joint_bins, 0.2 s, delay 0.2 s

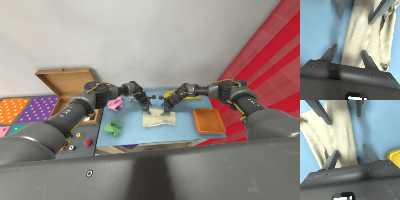R joints 61 28 -104 79 -40 -7 54, 503 -142 30, 6 37 -93, 99 -16 0, 75. L joints 65 -3 -112 50 -44 8 46, 519 -41 29, -7 -36 -93, -99 16 1, 76. Torso joints 866. Base. Head -5 57. Camera 119 -6 788, 54 -5 -84, -9 -100 0

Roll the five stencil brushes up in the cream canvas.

127 129 128 130 128 127 128 175 128 129 128 130 128 127 129 175 128 128 128 128 128 128
